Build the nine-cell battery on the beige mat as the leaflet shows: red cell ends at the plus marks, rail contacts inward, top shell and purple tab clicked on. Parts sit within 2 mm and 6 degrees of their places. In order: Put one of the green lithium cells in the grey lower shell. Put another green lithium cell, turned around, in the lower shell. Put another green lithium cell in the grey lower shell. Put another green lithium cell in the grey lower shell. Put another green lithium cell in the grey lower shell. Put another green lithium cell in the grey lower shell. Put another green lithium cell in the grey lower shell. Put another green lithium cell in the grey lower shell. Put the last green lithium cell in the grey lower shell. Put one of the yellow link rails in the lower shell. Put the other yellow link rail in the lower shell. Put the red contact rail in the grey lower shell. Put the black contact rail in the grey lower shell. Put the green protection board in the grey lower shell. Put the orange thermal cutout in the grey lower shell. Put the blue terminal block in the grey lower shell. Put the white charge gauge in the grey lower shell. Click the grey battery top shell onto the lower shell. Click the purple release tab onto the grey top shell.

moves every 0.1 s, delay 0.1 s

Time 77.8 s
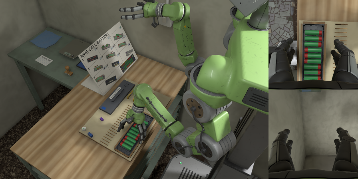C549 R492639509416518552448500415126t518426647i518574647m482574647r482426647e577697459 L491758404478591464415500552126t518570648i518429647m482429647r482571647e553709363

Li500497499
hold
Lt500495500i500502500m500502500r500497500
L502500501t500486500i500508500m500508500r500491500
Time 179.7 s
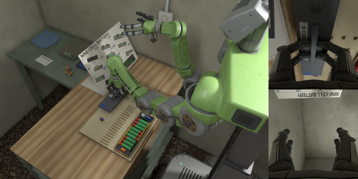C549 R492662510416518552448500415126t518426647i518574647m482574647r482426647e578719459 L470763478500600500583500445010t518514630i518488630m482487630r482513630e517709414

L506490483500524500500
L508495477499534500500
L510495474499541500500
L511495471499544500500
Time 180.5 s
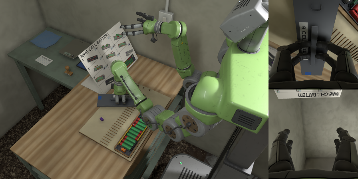C549 R492662510416518552448500415126t518426647i518574647m482574647r482426647e578719459 L477758458500600501487501401010t518514630i518488630m482487630r482513630e525721399

L514500466499547500500
L515501465499547500500
L516501464499546500500
L516502464498546500500
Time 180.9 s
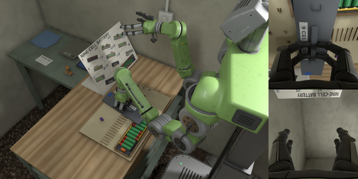C549 R492662510416518552448500415126t518426647i518574647m482574647r482426647e578719459 L483758445499600501428500431010t518514630i518488630m482487630r482513630e532723387

L517503463498547500500
L518504462499547499500
L518504461499546499500
L518505461499545500500
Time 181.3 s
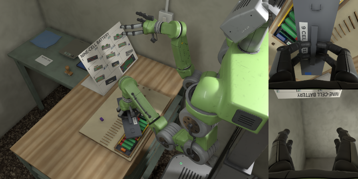C549 R492662509416518552448500415126t518426647i518574647m482574647r482426647e578719459 L489759429500600501400500491010t518514630i518488630m482487630r482513630e542723375

L519506463499544500500
L517507467499538500500
L514507474499530500500
L509505483499519500500
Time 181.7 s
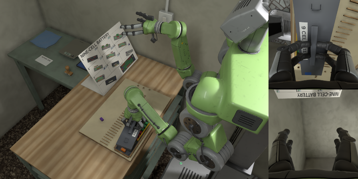C549 R492661509416518552448500415126t518426647i518574647m482574647r482426647e578719459 L496761416500600501410500544010t518514630i518488630m482487630r482513630e551722363

L505504490499510500500
L503502496500504500500
hold
hold
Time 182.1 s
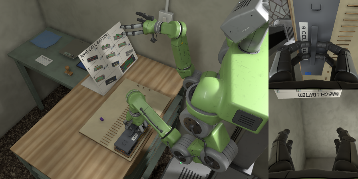C549 R492662509416518552448500415126t518426647i518574647m482574647r482426647e578719459 L497762414500600500415500553010t518514630i518488630m482487630r482513630e553722362

hold
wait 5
L502503498501499502500
L503505498503498505500
L503505499
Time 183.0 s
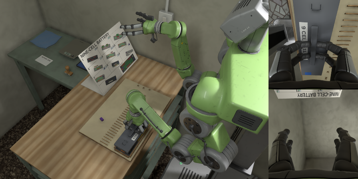C549 R492662510416518552448500415126t518426647i518574647m482574647r482426647e578719459 L497763414498600501414498552010t518514630i518488630m482487630r482513630e555724360

L502505499
L501504500
L500503500
L500503500499499498500
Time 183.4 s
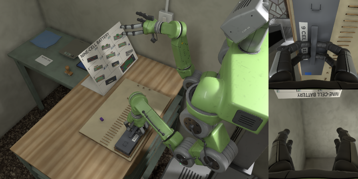C549 R492661509416518552448500415126t518426647i518574647m482574647r482426647e578719459 L497764414496600503414495551010t518514630i518488630m482487630r482513630e555725360

L501503500498499496500
L501504499498500497500
L502505499
L502506499
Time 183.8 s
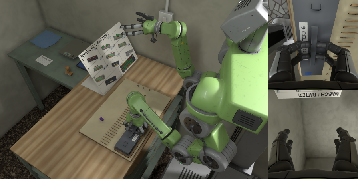C549 R492662509416518552448500415126t518426647i518574647m482574647r482426647e578719459 L497765414500600500414500551010t518514630i518488630m482487630r482513630e554724361

L502506498
L502506498
L502506498t500493496i500510496
L501504499
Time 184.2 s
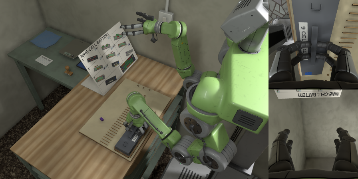C549 R492662509416518552448500415126t518426647i518574647m482574647r482426647e578719459 L497767414500600500414500551010t518514630i518488630m482487630r482513630e554725361

hold
L501501499
hold
hold
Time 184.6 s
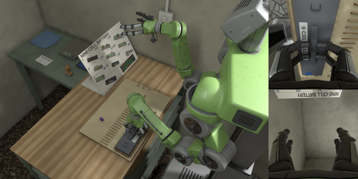C549 R492662509416518552448500415126t518426647i518574647m482574647r482426647e578719459 L497767414500600500414499551010t518514629i518488630m482487630r482513630e554725361

L501504499
L501506499
L501509499
L501512499
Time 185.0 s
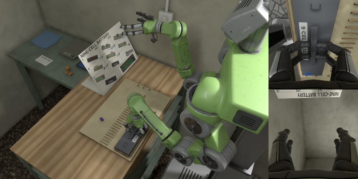C549 R493661509416518552448500415126t518426647i518574647m482574647r482426647e578719459 L497767414499600501414499551010t518514629i518488630m482487629r482513629e554725361

L502514498
L502515498i500512495
L502515498
L502513498
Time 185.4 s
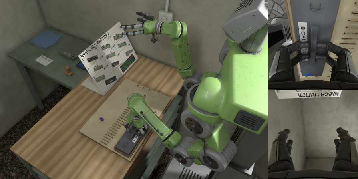C549 R493661509416518552448500415126t518426647i518574647m482574647r482426647e578719459 L497768414499600501414498551011t518514628i518487628m482487628r482513628e554726361

L501509498
L501505498
L501501498
L501498499
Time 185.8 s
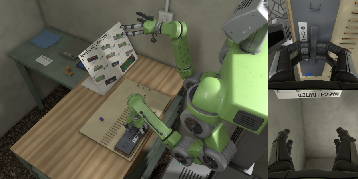C549 R492662510416518552447500415126t518426647i518574647m482574647r482426647e578719459 L497768414500600501414499551010t518514628i518487629m482487629r482513629e554725361

L501497499
hold
L501498499
hold
hold
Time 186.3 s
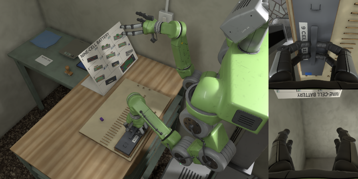C549 R492661509416518552448500415126t518426647i518574647m482574647r482426647e578719459 L497767414500600500414500551010t518514629i518488630m482487630r482513630e554725361

Lt500495497i500509495m500509495r500491495
Lt500498499i500503498m500503498r500497498
Lt500501500i500499500m500499500r500501500
Lt500501500
Lt500502500i500498500m500498500r500502500
Lt500502500i500498500m500498500r500502500
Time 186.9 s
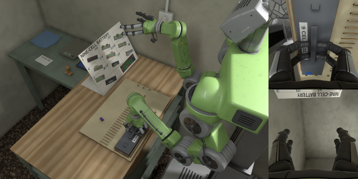C549 R492661509416518552448500415126t518426647i518574647m482574647r482426647e578719459 L497767414499600500414499551014t518516630i518486631m482485631r482515630e554725361

Lt500502499i500498499m500498499
Lt500501500i500497500m500498500
Lr500501500
L501497499t500500501
L501493499t500502501i500497500m500497500r500503500
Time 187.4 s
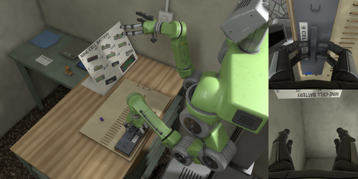C549 R492662509416518552448500415126t518426647i518574647m482574647r482426647e578719459 L497766414499600500414499551019t518517630i518483631m482483630r482517631e554724361

L499489500t500505500i500494500m500494500r500506500
L495487502501501499500t500505500
L485489508503504497500
Re494499503 L475492513504506495500e468487525
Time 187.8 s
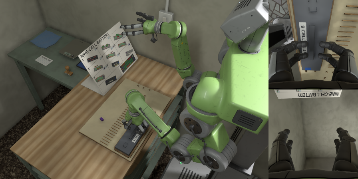C549 R492661509416518552448500415126t518426647i518574647m482574647r482426647e578719459 L494761415501600502415500553029t518522630i518477631m482478630r482522631e551721364

L465494519505508494500
L457494522507509494500
L452496524508511493500
L451497525509511493500
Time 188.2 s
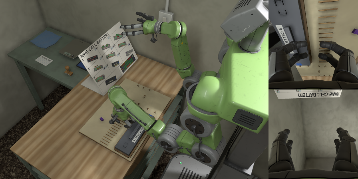C549 R492662510416518552447500415126t518426647i518574647m482574647r482426647e578719459 L477759425513599509423504564030t518523630i518477631m482477630r482523631e533715375

L452499525509510494500
L455502523509510495500
L462504519509508496500
L470506515508506498500
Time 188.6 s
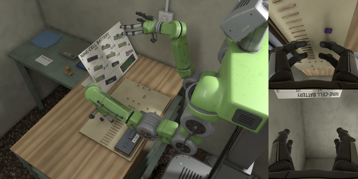C549 R492662509416518552447500415126t518426647i518574647m482574647r482426647e578719459 L458760435525595518433503575030t518523630i518477631m482477630r482523631e512709384

L482506509505504499500
L492504505503502500500
L499502501
hold
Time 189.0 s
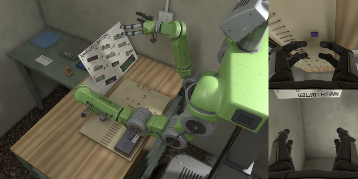C549 R492662509416518552448500415126t518426647i518574647m482574647r482426647e578719459 L452762439527594521436501577030t518523630i518477631m482477630r482523631e506706387

hold
hold
L502505499
L502509499
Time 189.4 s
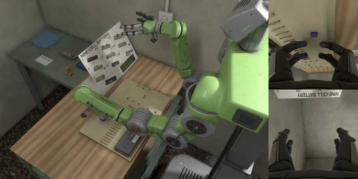C549 R492662509416518552448500415126t518426647i518574647m482574647r482426647e578719459 L452762439527594522436500577030t518523630i518477631m482477630r482523631e506707386

L503513499
L503514499
L503514498
L502511498t500496500i500503500m500503500r500497500
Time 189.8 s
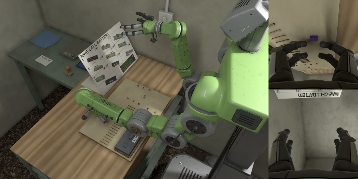C549 R492662509416518552448500415126t518426647i518574647m482574647r482426647e578719459 L452768439527594522436500577030t518523630i518477631m482477630r482523631e506709387

L502507498t500494500i500509500m500508500r500492500
L502504498i500511500m500511500r500489500
Li500505500m500505500r500495500
Lt500498500i500505500m500505500r500495500
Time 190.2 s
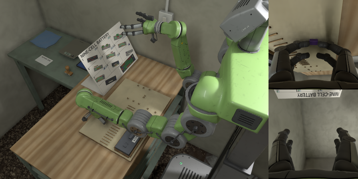C549 R492662509416518552448500415126t518426647i518574647m482574647r482426647e578719459 L452770439527594522436500577017t518518631i518485631m482486631r482514631e506710387

Lt500501499i500504498m500502499r500498499
Lt500499498i500507496m500505497r500495497
Lt500496498i500509496m500506497r500493497
Lt500494498m500506497
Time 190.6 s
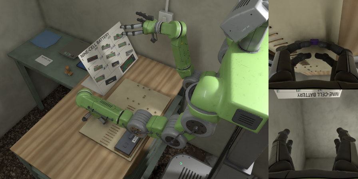C549 R492662509416518552448500415126t518426647i518574647m482574647r482426647e578719459 L452770439526594522436500577016t518519630i518486630m482490628r482510629e506710386

L503500499t500493498i500508497m500505499r500495499
Lt500493497i500510496m500504499r500496499
L503501499t500495497i500508496m500501500r500499499
Lt500494497i500509496m500501500r500499499
hold
Lm500502499r500498499
L503498499i500510495
L503493499
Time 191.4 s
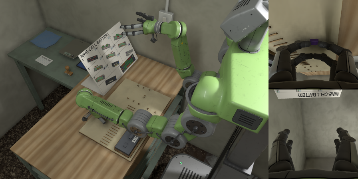C549 R492662509416518552448500415126t518426647i518574647m482574647r482426647e578719459 L452770439526594522436500577016t518518631i518486631m482493628r482507628e506710387

L503486499t500495498i500508496m500501500r500499500
L502479498t500497498i500505497m500498501r500502501
L503476497500499500500i500505498m500497501
L504478496499497500500r500502501
